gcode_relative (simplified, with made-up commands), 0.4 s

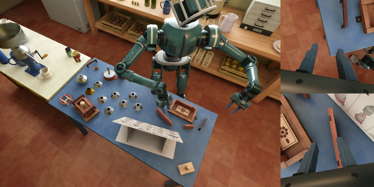R 490 -102 116, 31 28 -91, 66 -75 -1, 36. L 518 319 175, 22 -32 -92, -82 -57 0, 36. Base. Camera 1003 -294 1152, -53 0 -85, 0 100 0

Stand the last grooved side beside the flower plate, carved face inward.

T1 G91 G1 X5.6 Y-11.7 Z-13.9 A0.3 B0.0 C-1.5 S36.4
